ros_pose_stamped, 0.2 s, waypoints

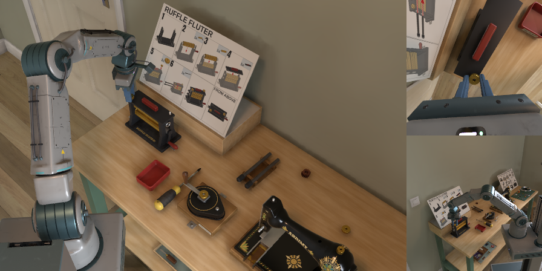R 611 -140 148, 0 0 -100, -97 23 0, 24. Base. Camera -594 -313 1305, 66 -4 -75, -6 -100 0
pose: {position: {x: 0.6111, y: -0.1395, z: 0.1481}, orientation: {x: -0.619, y: 0.785, z: 0.000, w: 0.002}}
gripper: {position: 0.0244}
base: {forward: 0.0000, left: 0.0000, turn_left: 0.000}

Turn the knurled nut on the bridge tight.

pose: {position: {x: 0.6102, y: -0.1399, z: 0.1470}, orientation: {x: -0.407, y: 0.913, z: -0.001, w: 0.002}}
gripper: {position: 0.0000}
base: {forward: -0.0001, left: 0.0000, turn_left: 0.000}
